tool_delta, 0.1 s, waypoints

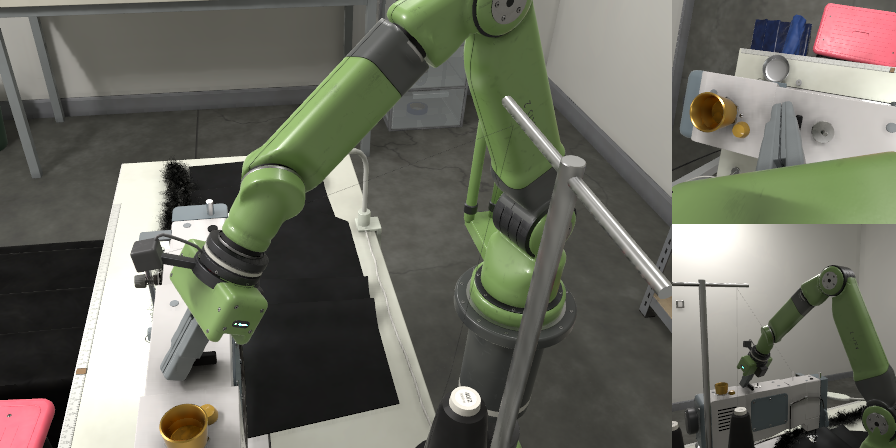R -167 529 455, -47 83 -30, -53 0 85, 0. Camera 805, 1 58 81, 100 -1 0

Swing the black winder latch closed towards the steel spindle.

R493511496500500500501
